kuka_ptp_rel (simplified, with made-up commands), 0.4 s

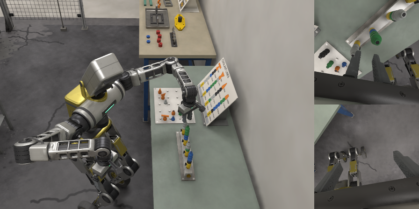R joints -9 121 29 115 -55 92 -144, 335 -315 1093, 0 0 -100, 0 -100 0, 110. L joints 103 55 -92 101 -81 97 26, 446 259 997, 1 0 -100, -35 -94 0, 26. Torso joints 373. Base. Camera 829 -810 2193, -34 63 -70, 86 50 3

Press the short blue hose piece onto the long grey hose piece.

R: PTP_REL {A1 -0.03, A2 -0.06, A3 -0.05, A4 -0.05, A5 -0.06, A6 -0.01, A7 -0.08}
L: PTP_REL {A1 -4.30, A2 15.39, A3 -1.88, A4 12.11, A5 -4.63, A6 -3.92, A7 -0.39}
